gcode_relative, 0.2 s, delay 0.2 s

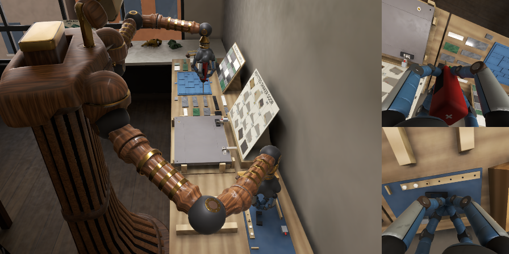R 658 -327 69, 0 0 -100, 92 40 0, 5, tips 0 -12 178, 12 -1 178, 1 13 177, -11 0 178. L 618 554 298, -1 1 -100, -82 58 1, 35, tips 0 30 176, 26 -1 176, -1 -24 176, -29 1 176. Base. Camera 181 -1121 1097, 17 80 -57, 98 -21 -1

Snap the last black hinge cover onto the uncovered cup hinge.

T1 G91 G1 X0.1 Y0.4 Z0.1 A0.0 B0.0 C0.0 S1.3
T2 G91 G1 X-0.7 Y33.1 Z0.1 A0.1 B0.1 C0.6 S20.5
